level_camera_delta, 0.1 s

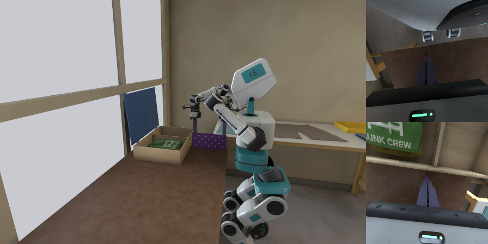R 94 488 1456, 1 100 3, 25 -4 97, 2. L 307 488 1402, 1 100 3, -25 4 -97, 2. Base. Camera 631, 0 27 96, 100 0 0

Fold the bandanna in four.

R500504500503500499498 L500503500502500498498 B500500500
